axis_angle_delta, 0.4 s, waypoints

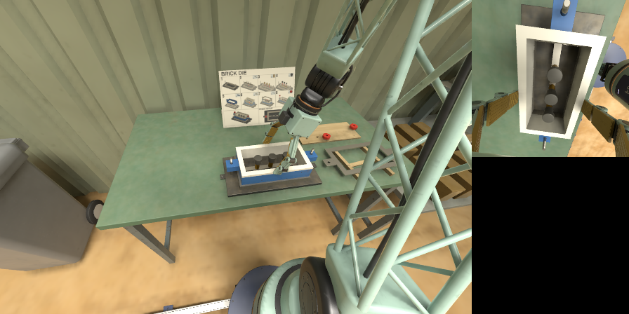R 514 -45 104, 2 33 -94, -100 5 -1, 159. Base. Head -11 48. Camera 57 195 648, 66 -13 -74, -19 -98 0

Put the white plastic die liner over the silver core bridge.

position: 0.0 0.0 0.0; gripper: 17.4
base: 0.0 0.0 0.0
